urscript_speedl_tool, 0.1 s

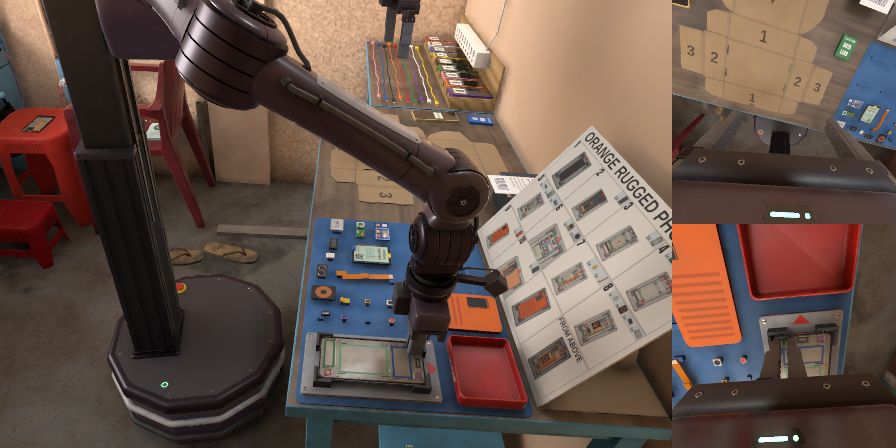R 155 572 468, 0 100 1, -3 1 -100, 8. L 148 292 1056, 0 100 0, 16 0 -99, 110. Base. Camera 607, 4 60 80, 100 -6 0

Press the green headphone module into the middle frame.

speedl(in_tool([0.000, 0.000, 0.017, 0.00, 0.00, 0.00]), a=5) # right
rq_move(243) # right
speedl(in_tool([0.000, 0.000, 0.000, 0.00, 0.00, 0.00]), a=5) # left
rq_move(0) # left
set_base([0.000, 0.000, 0.00])
